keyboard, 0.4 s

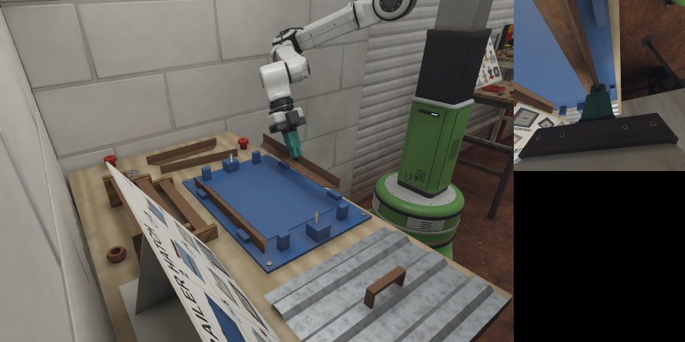R 96 396 831, 25 87 -43, 86 0 50, 3. Base. Camera 493, -2 48 88, 100 4 0

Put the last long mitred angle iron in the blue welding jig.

> d17 f37 s10 q2 x3
